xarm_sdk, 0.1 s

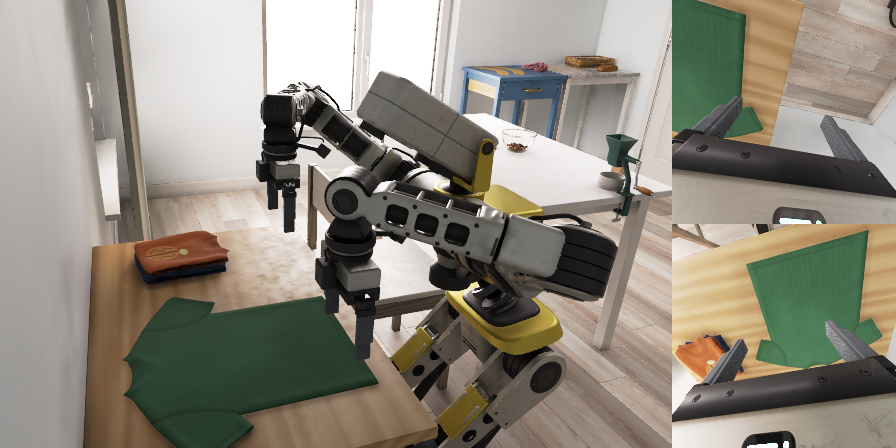R 395 -85 261, 0 0 -100, 0 100 0, 110. L 401 289 237, 0 0 -100, 0 100 0, 110. Base. Camera 674 933 710, -33 -85 -41, -94 35 3
right.set_servo_cartesian([395.4, -85.4, 261.4, 180.0, 0.0, 180.0])
right.set_gripper_position(850)
left.set_servo_cartesian([400.7, 289.4, 236.6, 180.0, 0.0, -180.0])
left.set_gripper_position(850)
base.move(0.0, 0.0, 0.0)

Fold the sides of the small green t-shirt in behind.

right.set_servo_cartesian([394.6, -85.2, 261.8, 180.0, 0.0, 180.0])
left.set_servo_cartesian([400.0, 289.6, 237.0, 180.0, 0.0, -180.0])
base.move(17.3, 0.0, 0.0)
